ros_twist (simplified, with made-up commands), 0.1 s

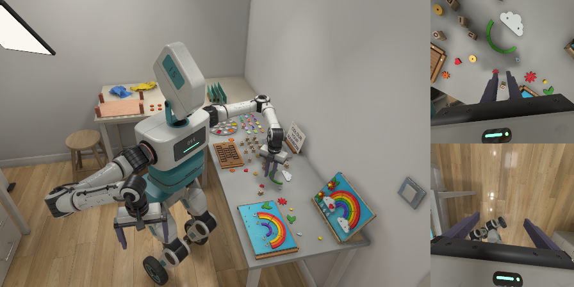R 330 -420 233, 0 0 -100, -64 -77 0, 128. L 415 300 86, 0 0 -100, 99 12 0, 24. Base. Camera 859 -707 1064, -51 63 -59, 77 64 2

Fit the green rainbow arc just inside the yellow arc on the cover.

right_twist: {linear: {x: 0.000, y: 0.000, z: 0.000}, angular: {x: 0.00, y: 0.00, z: 0.00}}
right_gripper: {position: 0.128}
left_twist: {linear: {x: -0.076, y: 0.199, z: -0.002}, angular: {x: 0.02, y: 0.04, z: 0.80}}
left_gripper: {position: 0.024}
cmd_vel: {linear: {x: 0.000, y: 0.000}, angular: {z: 0.00}}
